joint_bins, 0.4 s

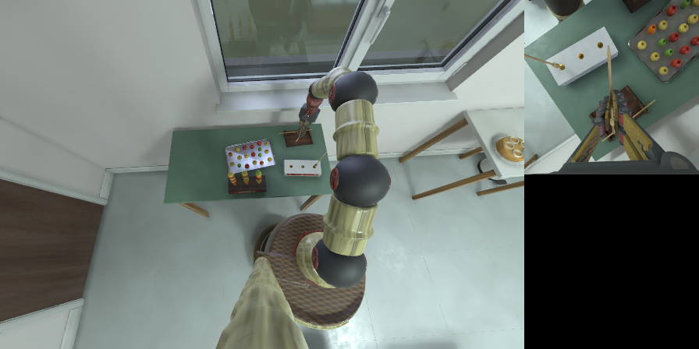R joints -6 49 27 63 7 54 19, 673 90 156, -22 7 -97, 31 95 0, 4. Torso joints 378. Base. Camera 36 203 1083, 35 6 -93, 18 -98 0

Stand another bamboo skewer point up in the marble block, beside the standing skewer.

124 150 111 108 112 189 78 0 128 128 128 128
